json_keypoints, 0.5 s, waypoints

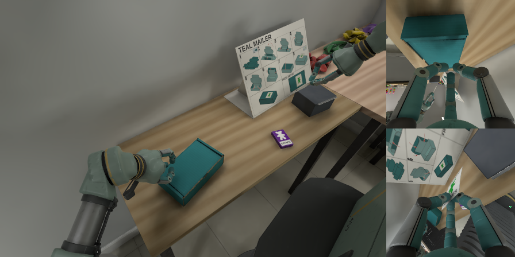R 367 -514 191, 54 21 -82, -84 22 -50, 0, tips 0 -9 147, 5 3 146, -6 4 146. L 524 61 115, 9 -63 -77, 86 43 -26, 11, tips 0 14 147, 12 -7 147, -12 -7 146. Base. Camera 200 252 675, 49 -46 -74, -71 -70 -4
{"right": {"points": [302.5, -539.4, 288.9, 375.6, -516.6, 196.0, 358.8, -512.3, 186.0], "thumb": [0.0, -8.6, 146.8], "index": [5.0, 3.0, 146.3], "middle": [-6.4, 3.7, 146.2]}, "left": {"points": [513.1, 137.0, 207.2, 537.1, 67.6, 111.0, 510.1, 54.1, 119.1], "thumb": [0.0, 13.5, 146.5], "index": [11.5, -6.6, 146.6], "middle": [-12.3, -6.8, 146.4]}, "base": [0.0, 0.0, 0.000]}

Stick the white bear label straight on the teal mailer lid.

{"right": {"points": [401.0, -344.1, 278.9, 469.2, -307.8, 186.5, 452.0, -306.6, 176.4], "thumb": [0.0, 2.1, 141.3], "index": [-6.8, -4.2, 138.8], "middle": [5.5, -3.3, 139.3]}, "left": {"points": [513.1, 136.7, 207.4, 537.4, 67.5, 111.1, 510.1, 53.9, 119.2], "thumb": [0.0, 13.6, 146.7], "index": [11.8, -6.8, 146.8], "middle": [-12.4, -6.7, 147.1]}, "base": [0.0, -0.1, 0.000]}
